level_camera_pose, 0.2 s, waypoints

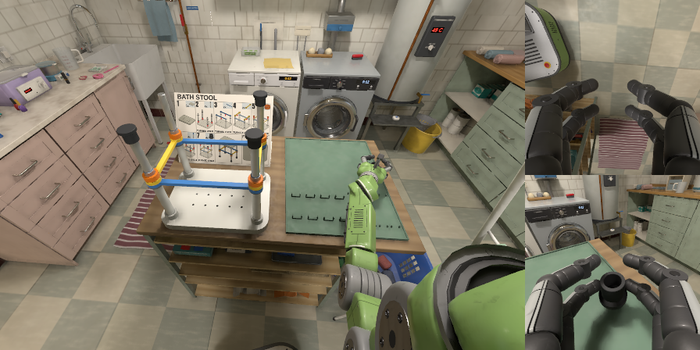R 458 589 637, 55 24 80, 82 0 -57, 26, tips 18 -21 147, 18 21 146, -18 22 147, -18 -22 147. L -599 654 -91, 0 100 0, -100 0 2, 34, tips 18 25 146, 18 -25 146, -18 -25 147, -18 25 147. Base. Head -13 46. Camera 674, 0 72 70, 100 0 0
R614647409555524580582500443026t500500500i500500500m500500500r500500500 L350663227500600500400500502034t500500500i500500500m500500500r500500500 B500500500 E500500

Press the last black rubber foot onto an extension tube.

R613622404554525580583499444026m500495498r500505499 L350664227500600500400500502035 B499500499
